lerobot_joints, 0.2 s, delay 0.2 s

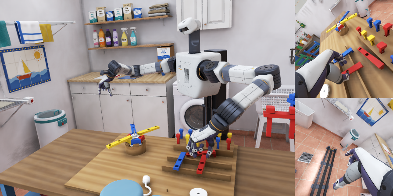R joints 73 51 -61 103 43 -113 94, 582 -339 151, 3 2 -100, 51 -86 0, 72, tips 16 -12 123, 15 105 123, 6 43 75, -10 40 66, -22 39 59. L joints 56 97 -68 80 132 -64 -73, 415 589 80, 0 0 -100, -71 70 0, 32, tips 15 -23 124, 24 -71 125, 7 -71 126, -10 -40 66, -21 -40 59. Torso joints 714. Base. Camera 901 1292 570, -35 -89 -28, -92 38 -8
{"right_j1.pos": 72.6, "right_j2.pos": 50.5, "right_j3.pos": -61.2, "right_j4.pos": 102.8, "right_j5.pos": 43.2, "right_j6.pos": -112.5, "right_j7.pos": 94.4, "right_grip.pos": 75, "right_thumb_x.pos": 15.5, "right_thumb_y.pos": -12.1, "right_thumb_z.pos": 123.0, "right_index_x.pos": 15.2, "right_index_y.pos": 105.4, "right_index_z.pos": 123.3, "right_middle_x.pos": 5.8, "right_middle_y.pos": 43.4, "right_middle_z.pos": 74.6, "right_ring_x.pos": -9.5, "right_ring_y.pos": 39.9, "right_ring_z.pos": 65.6, "right_little_x.pos": -21.7, "right_little_y.pos": 39.4, "right_little_z.pos": 59.5, "left_j1.pos": 55.5, "left_j2.pos": 96.9, "left_j3.pos": -67.6, "left_j4.pos": 79.9, "left_j5.pos": 132.1, "left_j6.pos": -64.3, "left_j7.pos": -73.0, "left_grip.pos": 33, "left_thumb_x.pos": 14.6, "left_thumb_y.pos": -23.4, "left_thumb_z.pos": 124.4, "left_index_x.pos": 23.6, "left_index_y.pos": -70.6, "left_index_z.pos": 125.4, "left_middle_x.pos": 6.5, "left_middle_y.pos": -70.5, "left_middle_z.pos": 125.7, "left_ring_x.pos": -10.2, "left_ring_y.pos": -40.2, "left_ring_z.pos": 65.7, "left_little_x.pos": -21.3, "left_little_y.pos": -39.5, "left_little_z.pos": 59.0, "t1.pos": 714.1, "forward.pos": 0.0, "left.pos": 0.0, "turn_left.pos": 0.0}

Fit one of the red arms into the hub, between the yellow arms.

{"right_j1.pos": 72.6, "right_j2.pos": 50.5, "right_j3.pos": -61.2, "right_j4.pos": 102.8, "right_j5.pos": 43.2, "right_j6.pos": -112.5, "right_j7.pos": 94.4, "right_grip.pos": 74, "right_thumb_x.pos": 15.4, "right_thumb_y.pos": -12.5, "right_thumb_z.pos": 123.3, "right_index_x.pos": 15.2, "right_index_y.pos": 105.5, "right_index_z.pos": 123.3, "right_middle_x.pos": 5.7, "right_middle_y.pos": 43.4, "right_middle_z.pos": 74.8, "right_ring_x.pos": -9.5, "right_ring_y.pos": 39.8, "right_ring_z.pos": 65.6, "right_little_x.pos": -21.3, "right_little_y.pos": 39.4, "right_little_z.pos": 58.9, "left_j1.pos": 54.3, "left_j2.pos": 96.0, "left_j3.pos": -69.3, "left_j4.pos": 79.3, "left_j5.pos": 132.8, "left_j6.pos": -62.1, "left_j7.pos": -74.8, "left_grip.pos": 31, "left_thumb_x.pos": 14.6, "left_thumb_y.pos": -25.8, "left_thumb_z.pos": 124.4, "left_index_x.pos": 23.6, "left_index_y.pos": -68.1, "left_index_z.pos": 125.4, "left_middle_x.pos": 6.5, "left_middle_y.pos": -67.6, "left_middle_z.pos": 125.7, "left_ring_x.pos": -10.2, "left_ring_y.pos": -40.0, "left_ring_z.pos": 65.7, "left_little_x.pos": -21.6, "left_little_y.pos": -39.6, "left_little_z.pos": 58.5, "t1.pos": 714.1, "forward.pos": -0.2, "left.pos": 0.1, "turn_left.pos": 0.0}
